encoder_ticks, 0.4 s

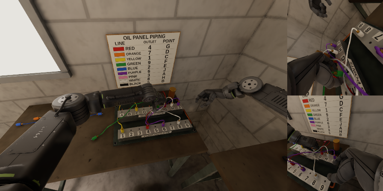R joints 72 74 -73 94 118 -57 12, 512 -293 177, -27 59 -76, 96 23 -17, 17, tips 13 19 105, 13 60 105, 5 37 62, -8 34 56, -18 33 50. L joints 79 12 -91 82 56 -49 11, 577 -92 90, 26 11 -96, -45 89 -2, 18, tips 12 -19 105, 12 -62 105, 5 -37 64, -8 -34 57, -18 -33 48. Torso joints 744. Base. Head 0 42. Camera 138 -2 570, 74 0 -67, 0 -100 0
2867,2886,1212,3115,3389,1404,2190,17,13,19,105,13,60,105,5,37,62,-8,34,56,-18,33,50,2944,2185,1010,2978,2691,1488,2176,18,12,-19,105,12,-62,105,5,-37,64,-8,-34,57,-18,-33,48,744,0,0,2048,2049,2526

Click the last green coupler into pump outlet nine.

2897,2771,1186,3208,3228,1421,2289,18,12,18,105,13,60,105,5,37,62,-8,34,55,-18,33,50,3002,2282,1065,3081,2813,1413,2216,16,12,-19,105,12,-60,105,5,-37,63,-8,-34,56,-18,-33,50,744,0,0,2048,2048,2526
